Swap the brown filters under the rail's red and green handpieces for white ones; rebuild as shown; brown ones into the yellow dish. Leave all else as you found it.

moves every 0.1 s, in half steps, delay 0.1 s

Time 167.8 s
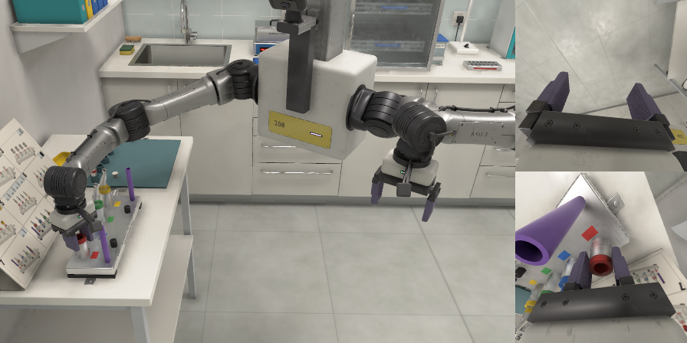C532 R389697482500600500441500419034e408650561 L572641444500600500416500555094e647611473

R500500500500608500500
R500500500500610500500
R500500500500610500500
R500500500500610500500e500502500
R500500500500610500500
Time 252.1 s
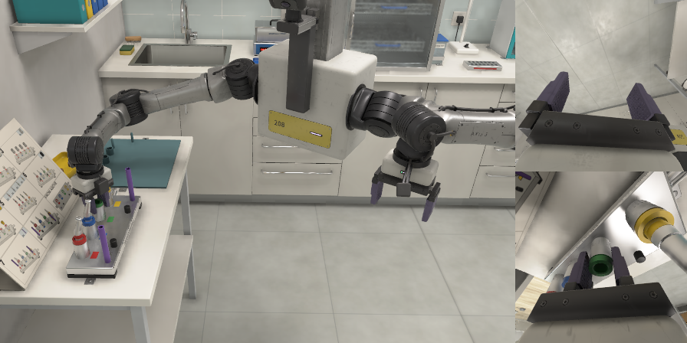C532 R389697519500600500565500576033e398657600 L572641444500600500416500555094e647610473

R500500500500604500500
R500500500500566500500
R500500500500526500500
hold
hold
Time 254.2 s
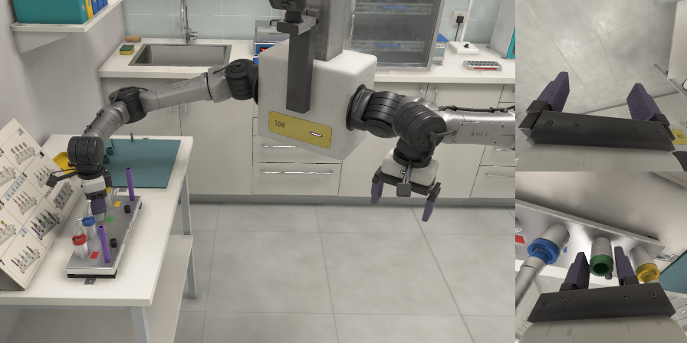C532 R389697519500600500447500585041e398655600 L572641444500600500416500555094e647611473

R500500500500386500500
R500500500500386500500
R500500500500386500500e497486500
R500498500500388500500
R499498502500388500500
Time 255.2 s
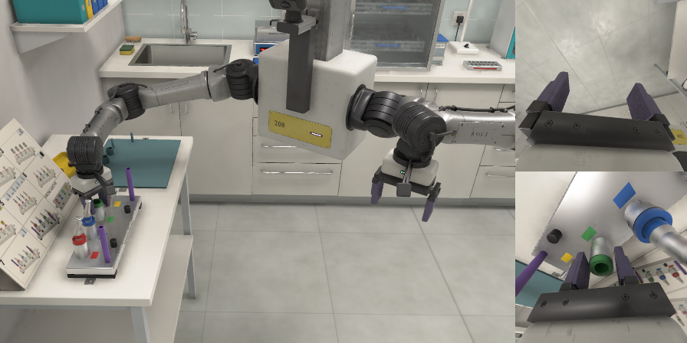C532 R389697519500600500449500414041e397652600 L572641444500600500416500555094e647611473

R500500500500474500500
hold
R500500500500500500460
hold
hold
hold
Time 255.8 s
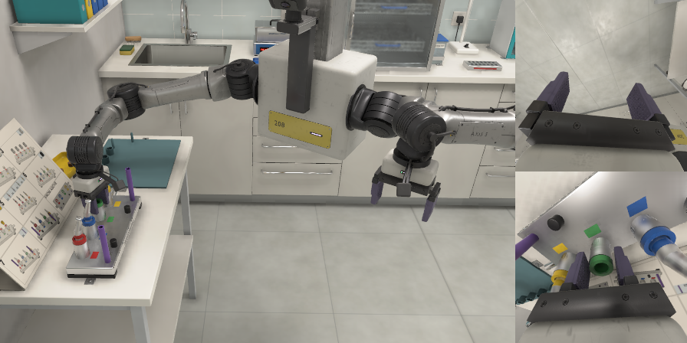C532 R389697519501600500468500405036e397651600 L572641444500600500416500555094e647611473

hold
R500500500
R500500500500508500500
R500500500500546500500e499494502
R500500500500586500500
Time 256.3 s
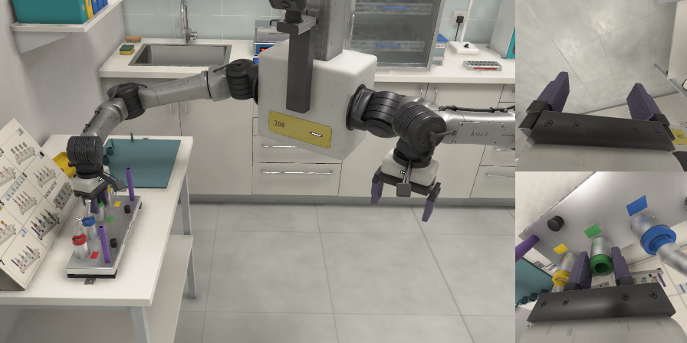C532 R389697519501600500463500407034e397651600 L572641444500600500416500555094e647611473

R500500500500608500500
R500500500502612501500
R500500500502612501500
R500500500500614500500
R500500500500614500500
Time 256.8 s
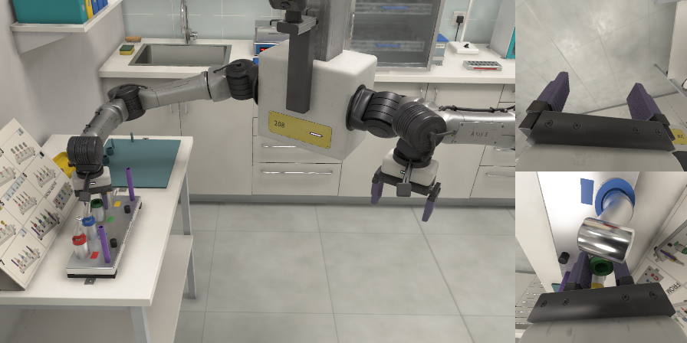C532 R389697519500600500402500479034e397652600 L572641444500600500416500555094e647611473

R500500500500614500500e500500500
R500500500500614500500
R500500500500612500500
R500500500500612500500
R502500501500612500500
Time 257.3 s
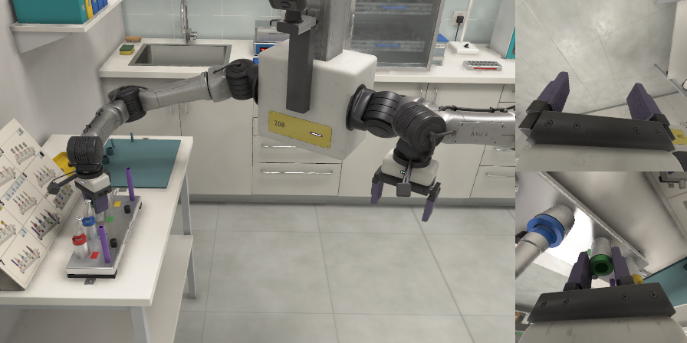C532 R389697519500600500431500572034e397654600 L572641444500600500416500555094e647611473

R502500501500614500500
R500500500500614500500e500500500
R500500500500614500500
R500500500500612500500
R500500500500612500500
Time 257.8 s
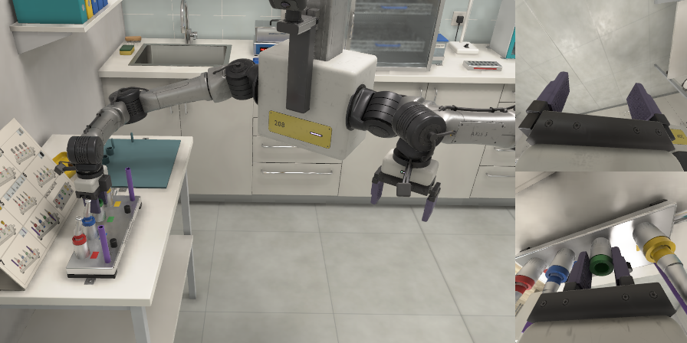C532 R389697519500600500526500596034e398655600 L572641444500600500416500555094e647611473

R500500500500612500500
R501500498500614500500
R501500498500606500500
R500500500500568500500e500500500
hold
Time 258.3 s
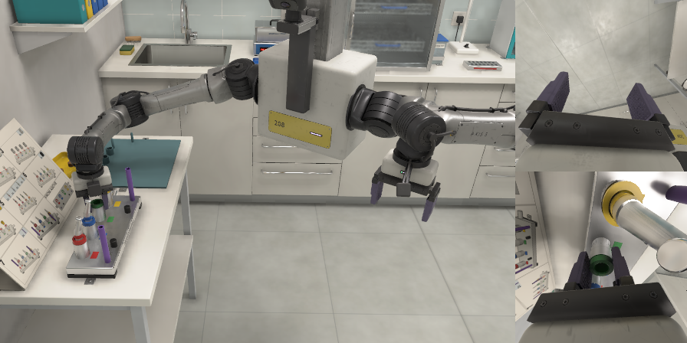C532 R389697519500600500594500533034e398659600 L572641444500600500416500555094e647611473

R500500500500504500500
hold
R501500498500500500510
R501500498500500500507
hold
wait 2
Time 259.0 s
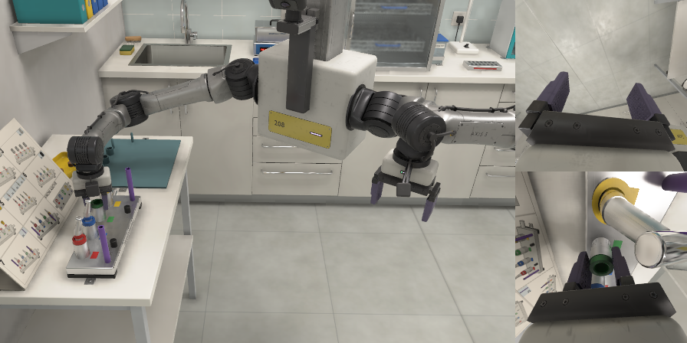C532 R389697519500600500596500529039e398658600 L572641444500600500416500555094e647611473

hold
R499500502500492500500
R499500502500454500500
R500500500500414500500
R500500500500392500500
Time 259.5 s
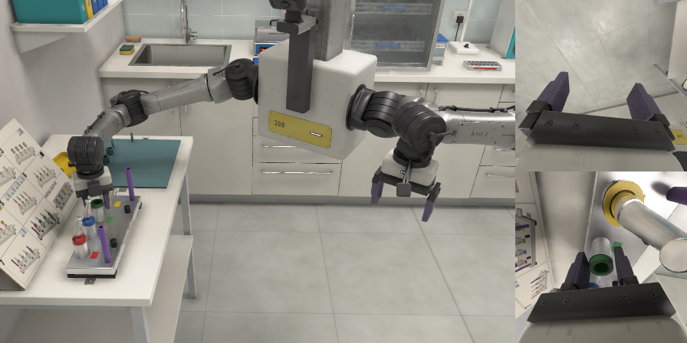C532 R389697519500600500587500549041e398658600 L572641444500600500416500555094e647611473

R500500500500386500500
R500500500500386500500e497488500
R500500500500386500500
R500500500500386500500
R500500500500386500500
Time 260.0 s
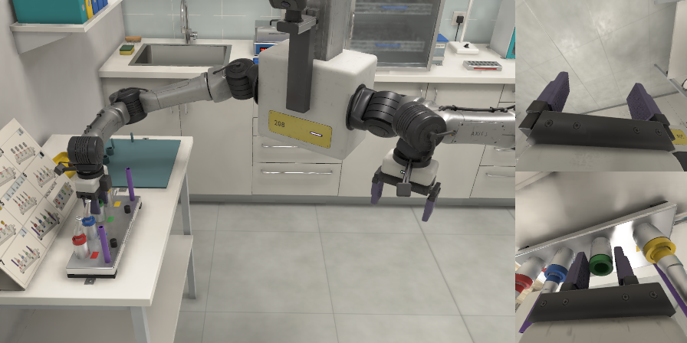C532 R389697519500600500504500600041e398656600 L572641444500600500416500555094e647610473

R500500500500386500500
R500500500500386500500e497488500
R500500500500386500500
R500500500500388500500
R500500500500388500500
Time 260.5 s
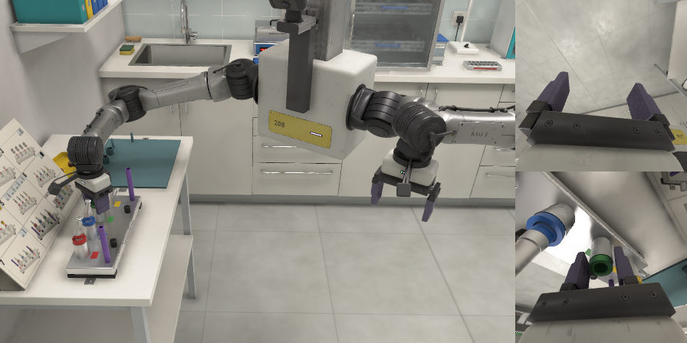C532 R389697519500600500416500555041e397654601 L572641444500600500416500555094e647610473

R500500500500386500500
R500500500500386500500
R500500500500386500500e497486497
R500500500500386500500
R498498499500386500500
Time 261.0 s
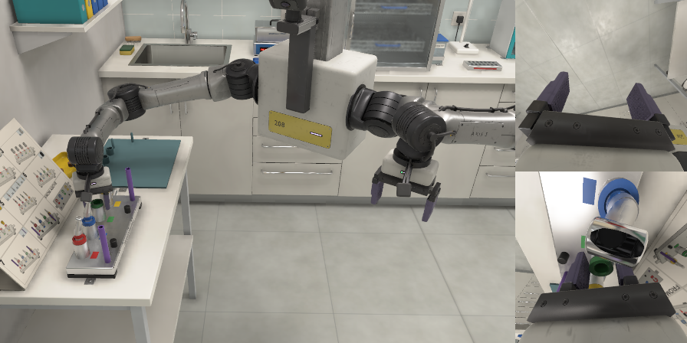C532 R389697519500600500410500457041e397652600 L572641444500600500416500555094e647611473

R500500500500386500500
R500500500499394502500
R499500502499432502500
R499500502500474500500
hold
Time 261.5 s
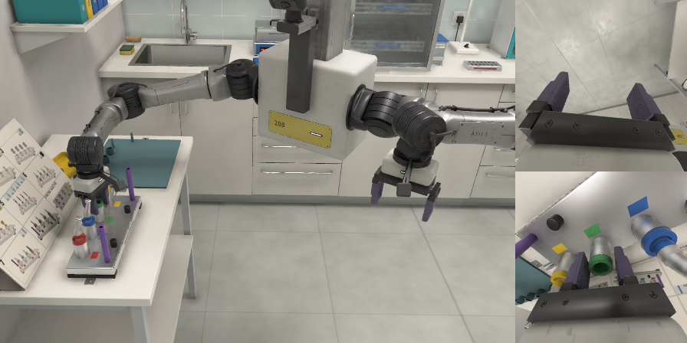C532 R389697519500600500470500405041e397651601 L572641444500600500416500555094e647611473

R501500498500500500460
hold
hold
hold
hold
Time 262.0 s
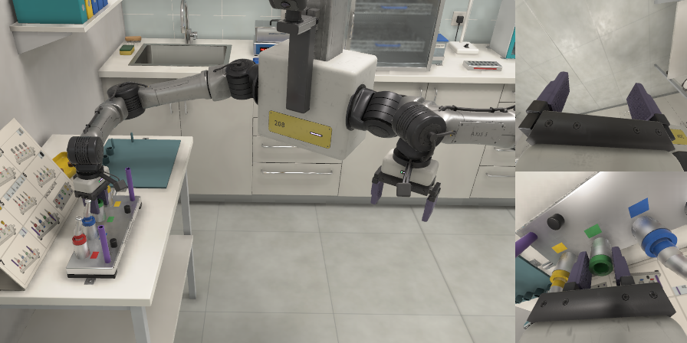C532 R389697519500600500470500404034e397651600 L572641444500600500416500555094e647611473

hold
R500500500500508500500
R500500500500546500500
R500500500500588500500
R500500500500610500500e500500500
R500500500500614500500
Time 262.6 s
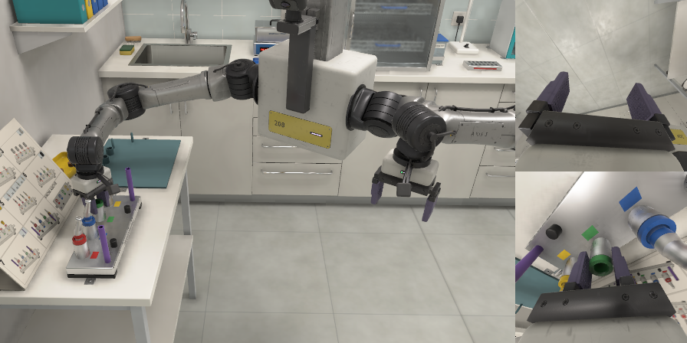C532 R389697519500600500442500419034e397652600 L572641444500600500416500555094e647611473

R500500500500614500500
R500500500500614500500
R500500500500614500500
R500500500500614500500
R500500500500614500500e500500500
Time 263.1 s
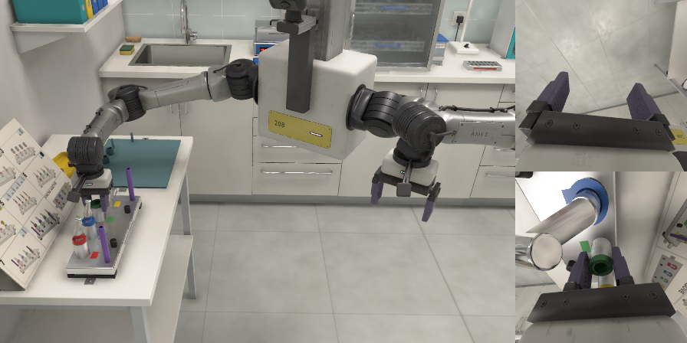C532 R389697519500600500400500508034e397653600 L572641444500600500416500555094e647611473

R500500500500614500500
R502500501500614500500
R502500501500614500500
R502500501500614500500
R500500500500614500500
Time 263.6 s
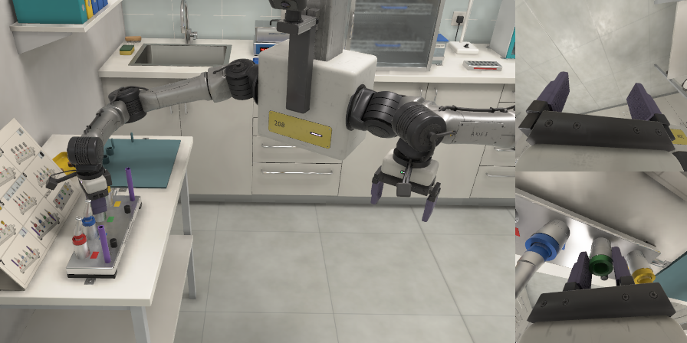C532 R389697519500600500455500589034e398655600 L572641444500600500416500555094e647611473

R500500500500614500500e500500500
R500500500500614500500
R500500500500612500500
R501500498500614500500
R501500498500614500500
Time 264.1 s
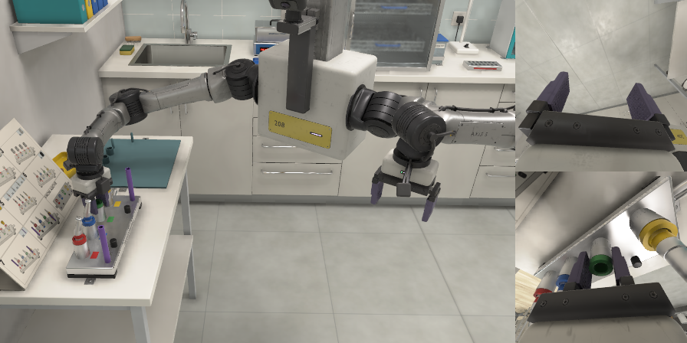C532 R389697519500600500553500585034e398656600 L572641444500600500416500555094e647611473

R501500498500606500500
R500500500500568500500
R500500500500526500500
hold
hold
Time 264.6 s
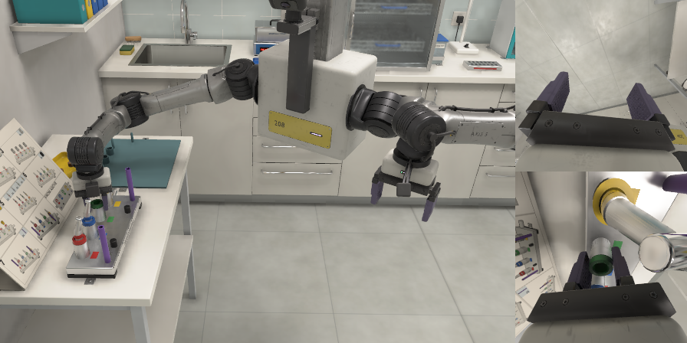C532 R389698519500600500596500529034e399659600 L572641444500600500416500555094e647611473

R501500498500500500510
R501500498500500500507
hold
hold
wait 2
R499500502500492500500
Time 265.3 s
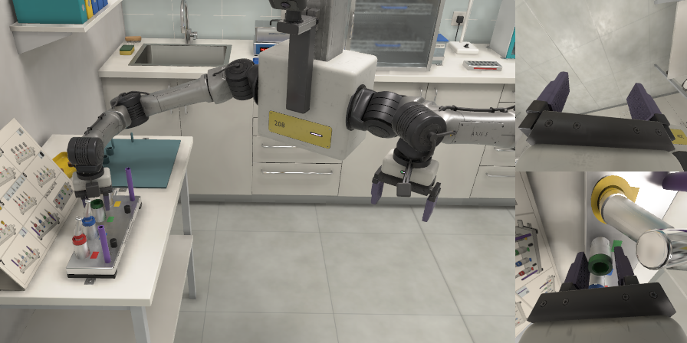C532 R389698519500600500596500529041e399659600 L572641444500600500416500555094e647611473

R499500502500454500500e497490503
R500500500500414500500
R500498500500392500500
R500500500500386500500
R500500500498386499500
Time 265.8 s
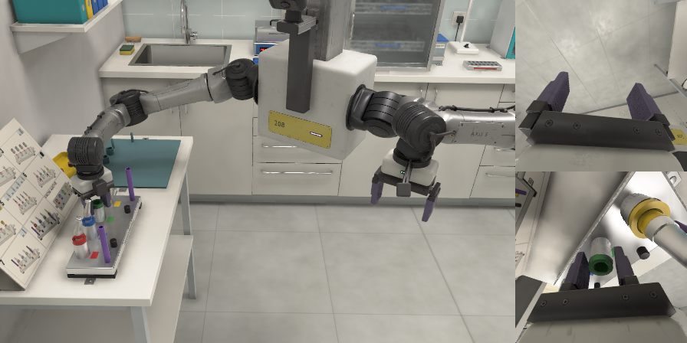C532 R389697519500600500561500579041e398657600 L572641444500600500416500555094e647611473

R500500500500386500500e497490503
R500500500500386500500
R500500500500386500500
R500500500500388500500
R500500500500388500500e497488500
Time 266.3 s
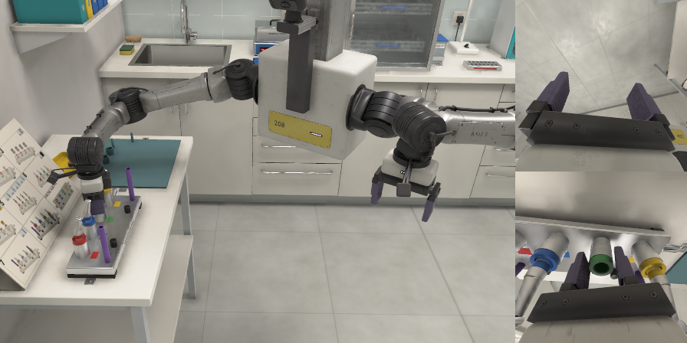C532 R389698519500600500463500593041e398655600 L572641444500600500416500555094e647611473

R500500500500386500500
R500500500500386500500
R500500500500386500500
R500500500500386500500
R500500500500386500500
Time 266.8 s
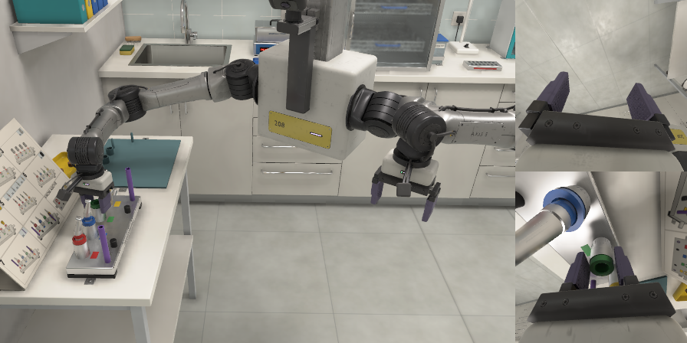C532 R389698519500600500401500517041e397653600 L572641444500600500416500555094e647611473

R500500500500388500500e497486500
R500500500500388500500
R499498502500386500500
R500500500500386500500
R500500500500394500500
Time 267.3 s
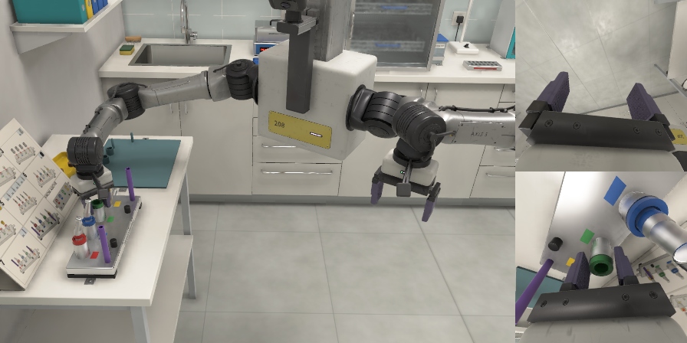C532 R389697519500600500435500424041e397651600 L572641444500600500416500555094e647611473

R500500500500432500500
hold
R500500500500496500500
R500500500500500500460
hold
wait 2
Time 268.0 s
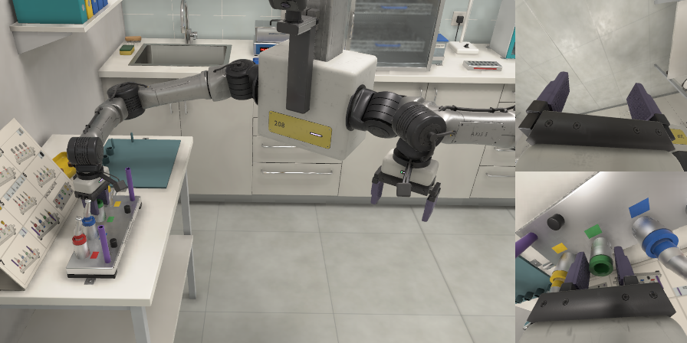C532 R389697519500600500470500405041e397651600 L572641444500600500416500555094e647611473

hold
hold
R500500500500508500500
R500500500500546500500
R500500500500588500500
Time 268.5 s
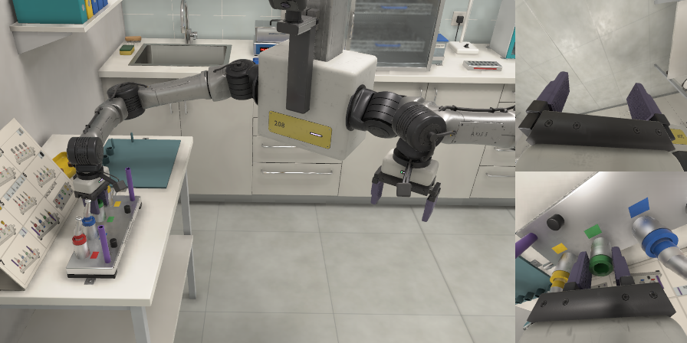C532 R389697519500600500468500405034e397651600 L572641444500600500416500555094e647611473

R500500500500608500500e500500500
R500500500500612500500
R500500500500614500500
R500500500500614500500
R500500500500614500500
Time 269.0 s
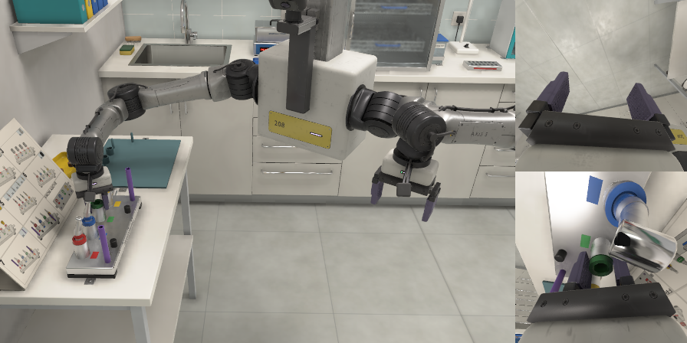C532 R389698519500600500405500467034e397652600 L572641444500600500416500555094e647611473

R500500500500614500500
R500500500500614500500e500500500
R500500500500614500500
R500500500500614500500
R500500500500614500500
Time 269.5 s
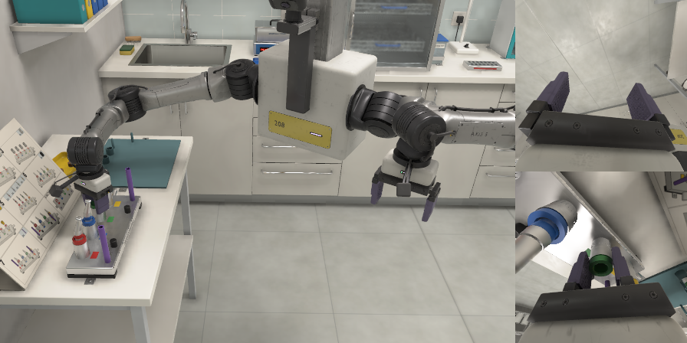C532 R389698519500600500423500564034e397654601 L572641444500600500416500555094e647611473

R500500500501614498500
R500500500501614498500
R500500500500614500500e501504498
R500500500500614500500
R500500500500614500500
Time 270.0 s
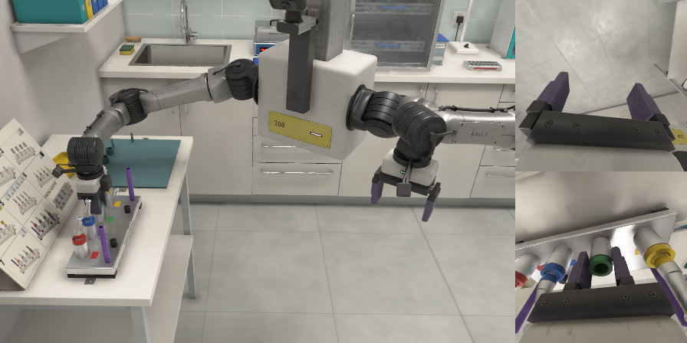C532 R389698519500600500516500599034e398656600 L572641444500600500416500555094e647611473

R500500500500614500500
R500500500500614500500e501504498
R500500500500606500500
R500500500500568500500
R500500500500526500500
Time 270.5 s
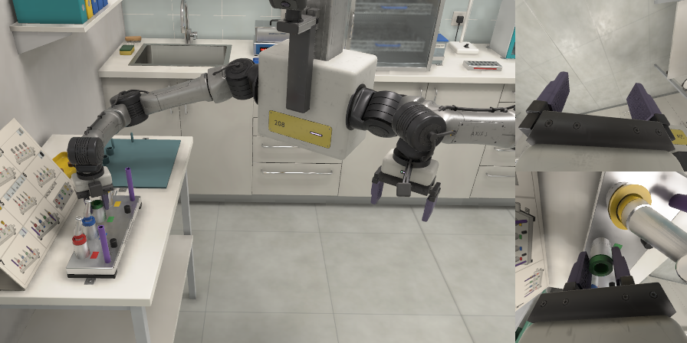C532 R389698519500600500592500539034e398658600 L572641444500600500416500555094e647610473

hold
hold
R500500500500500500510
R500500500500500500507
hold
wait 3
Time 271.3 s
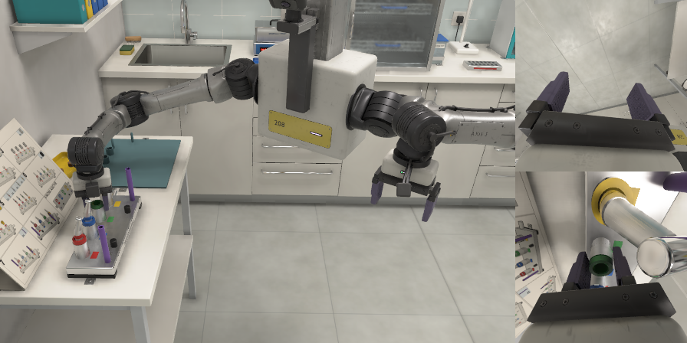C532 R389698519500600500596500528041e398658600 L572641444500600500416500555094e647610473

R500500500500492500500
R500500500500454500500
R500500500500414500500
R500500500500392500500
R500500500500386500500e496486499
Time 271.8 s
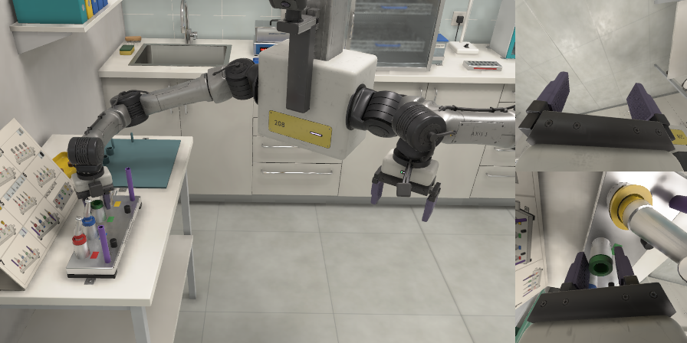C532 R389698519500600500582500557041e398658600 L572641444500600500416500555094e647610473

R500500500500386500500
R500500500500386500500
R500500500500386500500
R501500498500386500500
R500500500500386500500
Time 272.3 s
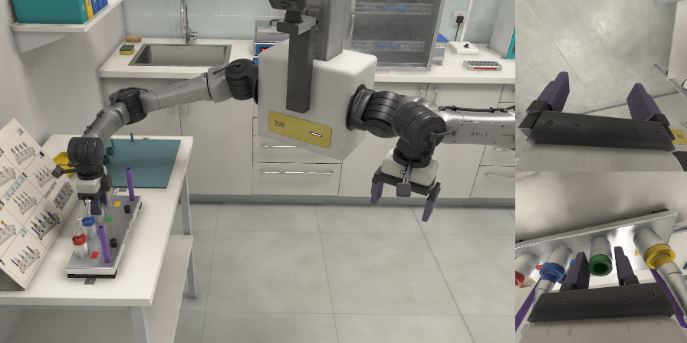C532 R389698519500600500494500600041e398656600 L572641444500600500416500555094e647611473

R500500500500386500500e497488500
R500500500500386500500
R500500500500388500500
R500500500500388500500
R500500500500386500500
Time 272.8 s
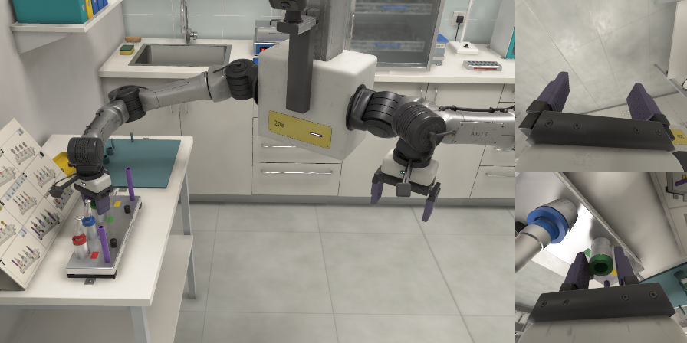C532 R389698519500600500411500546041e397654600 L572641444500600500416500555094e647611473

R500500500500386500500
R500500500500386500500e497486500
R500500500499386502500
R500498500499386502500
R500500500500386500500
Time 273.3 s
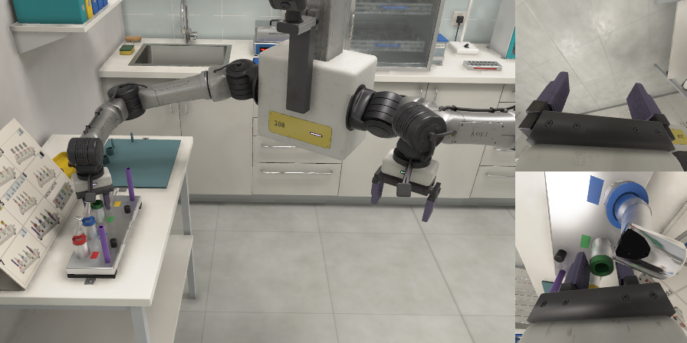C532 R389698519500600500415500448041e397652600 L572641444500600500416500555094e647611473

R500500500500394500500
R500500500500432500500
hold
R500500500500496500500
R500500500500500500460
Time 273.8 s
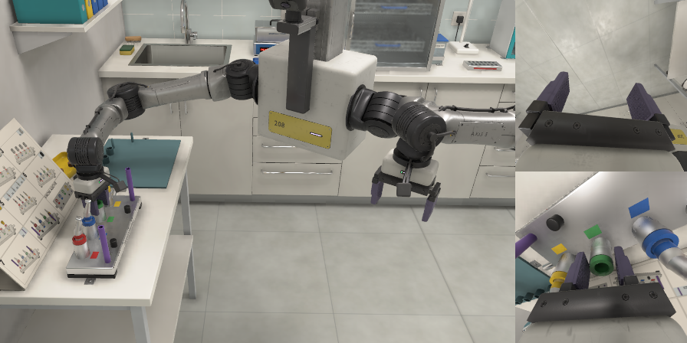C532 R389698519500600500470500405041e397651601 L572641444500600500416500555094e647611473

hold
hold
hold
hold
hold
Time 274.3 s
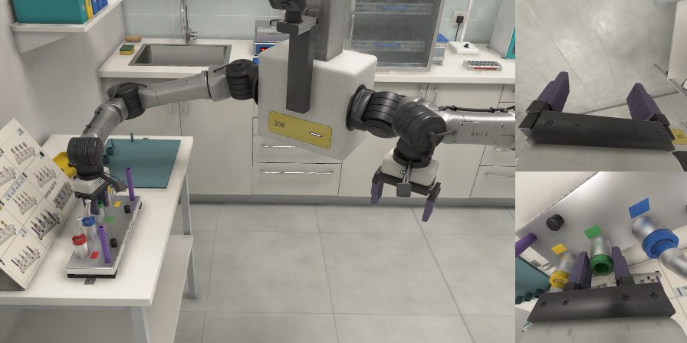C532 R389698519500600500470500405034e397651601 L572641444500600500416500555094e647611473

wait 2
R500500500500546500500
R500500500500592500500
R500500500500614500500e500500500
R500500500500614500500
R500500500500614500500
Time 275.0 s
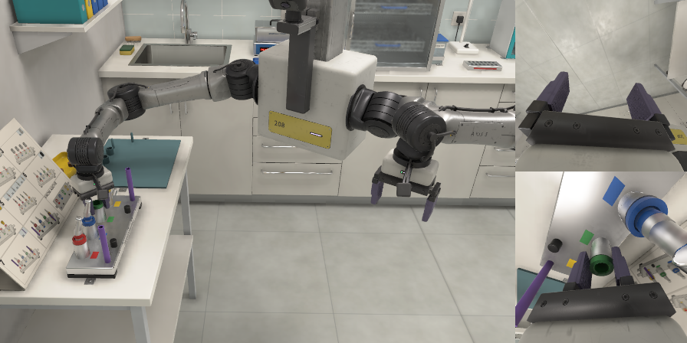C532 R389698519500600500419500441034e397652601 L572641444500600500416500555094e647611473

R500500500500614500500
R500500500500614500500
R500500500500614500500
R500500500500616500500e501504498
R502500501501610498500
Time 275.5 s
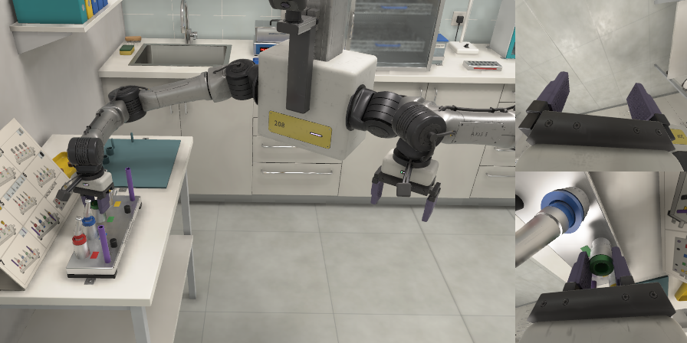C532 R389698519500600500408500539034e397654600 L572641444500600500416500555094e647611473

R502500501500584500500
R502500501500556500500
R502500501500542500500
R502500501500538500500
R502500501500536500500
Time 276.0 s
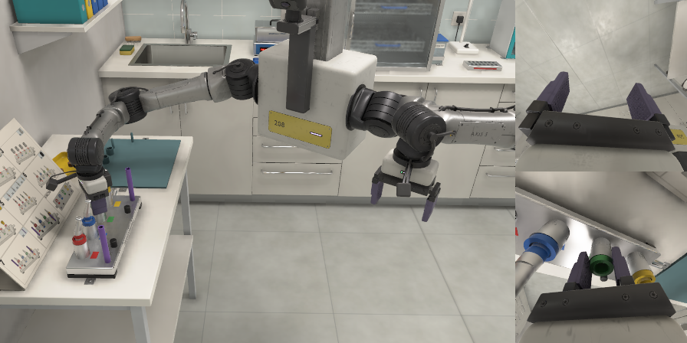C532 R389698519500600500448500585034e398655600 L572641444500600500416500555094e647610473

R502500501500542500500e498496499
R502500501500568500500
R502500501500598500500
R500500500500612500500
R499500502500472500500
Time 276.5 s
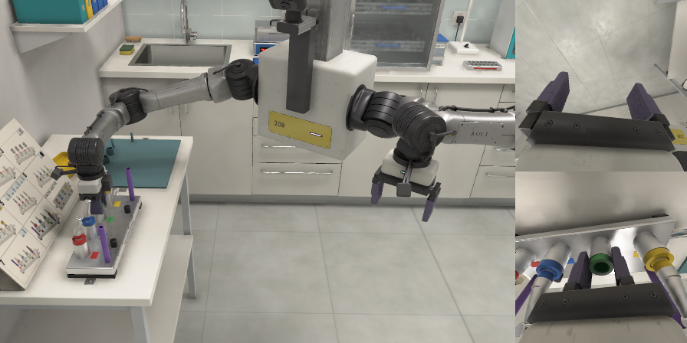C532 R389698519500600500507500600034e398656600 L572641444500600500416500555094e647611473

hold
R500500500
hold
hold
R500500500500544500500
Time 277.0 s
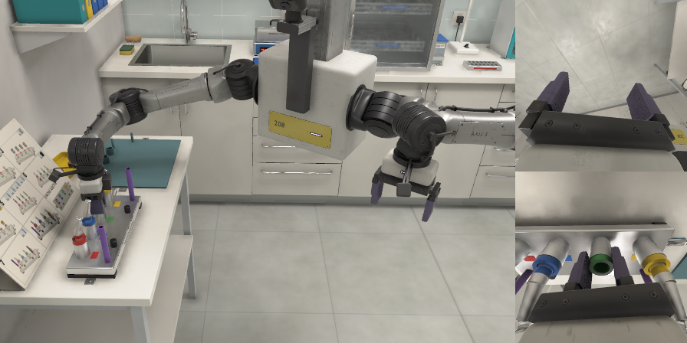C532 R389698519500600500484500599033e398656600 L572641444500600500416500555094e647611473

R500500500500592500500e500500500
R500500500500614500500
R500500500500608500517
R500500500500572500500
R499500502497530500500
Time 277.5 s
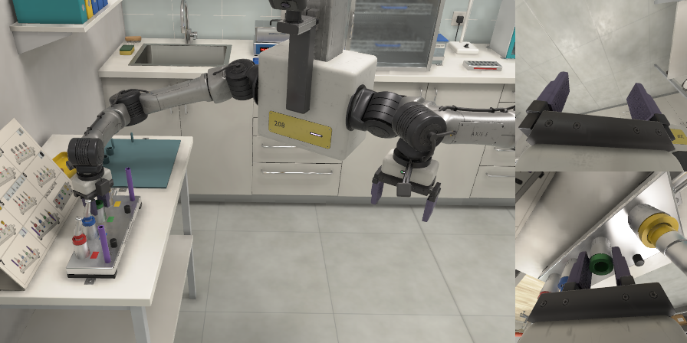C532 R389698519500600500557500582034e398657600 L572641444500600500416500555094e647611473

hold
R500500500500502500500
hold
R500500500
hold
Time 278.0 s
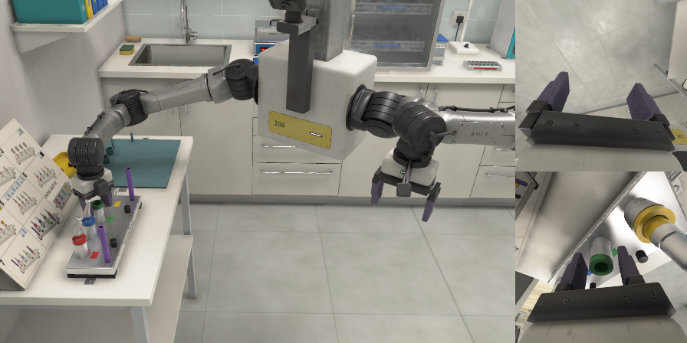C532 R389698519500600500562500578050e398657600 L572641444500600500416500555094e647611473

hold
hold
hold
R500478500
R500454500500498500485
R498426499
